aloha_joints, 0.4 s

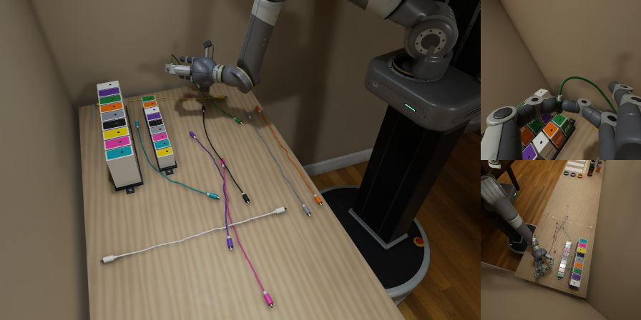R joints 48 60 4 106 30 -85 138, 586 -559 170, 63 -77 -7, -71 -53 -47, 5, tips 0 -17 157, 30 95 176, 0 11 159, -30 96 176. Torso joints 835. Base. Camera 929 532 813, -35 -62 -70, -87 50 0
[0.844, 1.045, 0.077, 1.844, 0.520, -1.484, 2.403, 0.03, 0.000, -0.017, 0.157, 0.030, 0.095, 0.176, 0.000, 0.011, 0.159, -0.030, 0.096, 0.176, 0.835, 0.000, 0.000, 0.000]

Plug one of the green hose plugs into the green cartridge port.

[0.720, 1.146, -0.023, 1.666, 0.567, -1.400, 2.130, 0.00, 0.000, 0.004, 0.144, 0.030, 0.095, 0.176, 0.000, -0.022, 0.134, -0.030, 0.095, 0.176, 0.833, 0.000, 0.000, 0.000]
